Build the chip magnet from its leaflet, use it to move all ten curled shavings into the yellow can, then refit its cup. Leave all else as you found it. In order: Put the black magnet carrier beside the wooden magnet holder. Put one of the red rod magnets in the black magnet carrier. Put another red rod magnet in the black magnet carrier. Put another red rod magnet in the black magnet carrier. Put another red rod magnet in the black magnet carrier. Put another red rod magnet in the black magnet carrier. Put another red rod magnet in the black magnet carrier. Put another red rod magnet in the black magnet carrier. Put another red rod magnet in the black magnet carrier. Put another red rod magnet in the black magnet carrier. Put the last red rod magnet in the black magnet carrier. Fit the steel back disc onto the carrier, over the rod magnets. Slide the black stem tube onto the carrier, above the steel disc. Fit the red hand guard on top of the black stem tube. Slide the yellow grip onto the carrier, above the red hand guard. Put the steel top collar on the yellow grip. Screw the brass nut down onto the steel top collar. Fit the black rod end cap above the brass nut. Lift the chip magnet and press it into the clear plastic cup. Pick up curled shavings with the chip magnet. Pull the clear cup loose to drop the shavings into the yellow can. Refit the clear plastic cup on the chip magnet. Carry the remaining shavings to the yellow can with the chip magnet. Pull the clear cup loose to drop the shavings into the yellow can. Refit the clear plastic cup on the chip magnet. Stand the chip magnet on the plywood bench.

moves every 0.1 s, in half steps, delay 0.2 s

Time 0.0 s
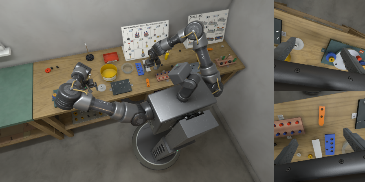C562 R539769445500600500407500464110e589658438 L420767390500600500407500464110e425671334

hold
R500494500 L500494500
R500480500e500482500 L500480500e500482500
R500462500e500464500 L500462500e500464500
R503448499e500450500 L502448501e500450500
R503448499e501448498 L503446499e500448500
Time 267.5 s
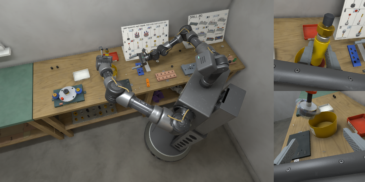C562 R499776468408532479477499597110e611727511 L450752464505564577600500494028e476695354

R606458511505494485500e596440514
R604460510505494485500
R590466508502496486500
R570472506501496490500
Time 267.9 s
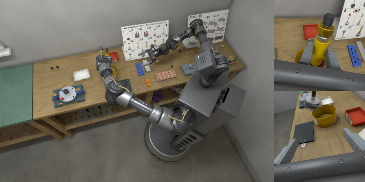C562 R519768470412542477474499597110e629715515 L450752464505564577600500494028e476695354

R539484502
hold
hold
hold
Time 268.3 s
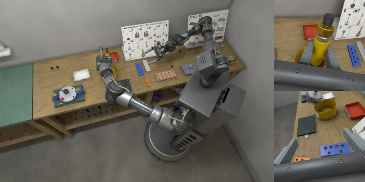C562 R531763471415547476472500596110e643709515 L450752464505564577600500494028e476695354

hold
hold
L520494483
L537494470
L547492458
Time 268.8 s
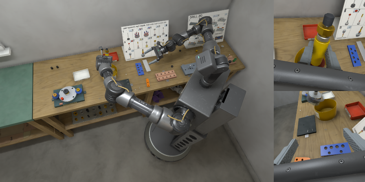C562 R531763471415547475472500596110e643709515 L450752464505564577600500494028e476695354

R503498497 L547490458
L549492459e486482453
L550494462e489480456
L548494463e491482463
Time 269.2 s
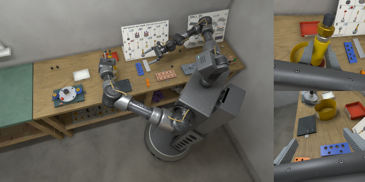C562 R530763471415547475472500596110e643709515 L457751458504564577600500494028e473693345

L545494464e493482464
L540504467e493494470
L534514471e494502479
L523526480e494514486
